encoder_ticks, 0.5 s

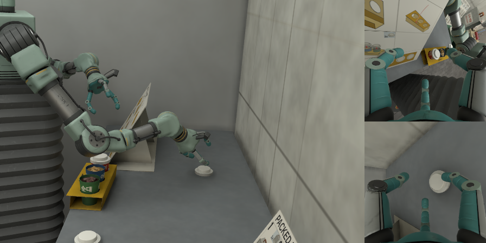R joints 30 21 -18 77 -162 58 -23, 690 -245 84, 74 23 -63, -61 -18 -77, 76, tips 0 -46 147, 40 23 147, -40 23 146. L joints 38 44 -51 130 -125 66 -40, 385 23 229, 13 -81 -57, -4 -58 81, 98, tips 0 57 147, 49 -28 147, -49 -28 147. Torso joints 469. Base. Camera -74 -1619 683, 42 86 -29, 91 -42 6
2390,2291,1843,2921,199,2712,1791,76,0,-46,147,40,23,147,-40,23,146,2482,2546,1467,3526,631,2794,1590,98,0,57,147,49,-28,147,-49,-28,147,469,0,0,2048

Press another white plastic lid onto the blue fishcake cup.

2417,2256,1843,2799,243,2627,1750,76,0,-46,147,40,23,147,-40,23,146,2482,2546,1467,3525,631,2794,1590,98,0,57,147,50,-29,147,-49,-28,147,469,0,0,2048
